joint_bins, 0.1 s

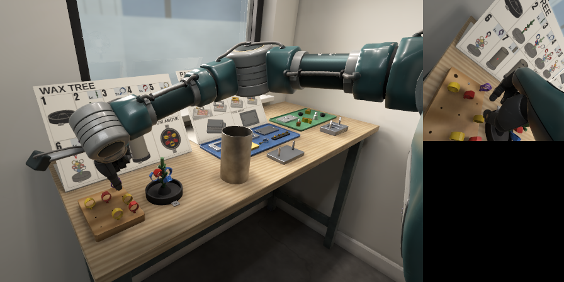R joints 87 5 -103 80 46 -95 98, 615 44 88, 5 -24 -97, 91 -38 14, 8, tips 15 30 124, 15 63 125, 6 44 74, -10 40 66, -22 39 60. Torso joints 684. Camera 142 304 414, 55 -73 -41, -79 -61 2

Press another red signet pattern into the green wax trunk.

125 131 133 124 128 139 128 22 128 128 128 128 128 128 128 128 128 128 128 128 128 128 128 128
